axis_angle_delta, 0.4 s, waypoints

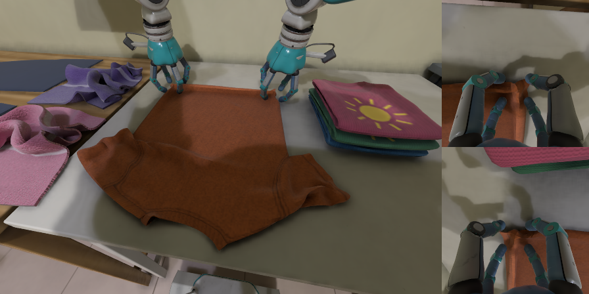R 600 -67 22, 20 7 -98, -71 70 -10, 47, tips 0 -30 123, 30 0 123, 0 30 123, -30 0 123. L 602 219 21, 17 2 -99, 70 70 13, 46, tips 0 30 123, 30 0 123, 0 -30 123, -30 0 123. Base. Head 9 46. Camera 157 12 242, 69 10 -72, 15 -99 0

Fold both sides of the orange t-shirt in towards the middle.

right position: 0.0 0.0 0.3; gripper: 4.5; thumb: 0.0 0.1 0.0; index: 0.1 0.0 0.0; middle: 0.0 -0.1 0.0; ring: 0.0 0.0 0.0
left position: -0.1 0.0 0.4; gripper: 4.5; thumb: 0.0 0.0 0.0; index: 0.0 0.0 0.0; middle: 0.0 0.1 0.0; ring: 0.0 0.0 0.0
base: 0.0 0.0 0.0
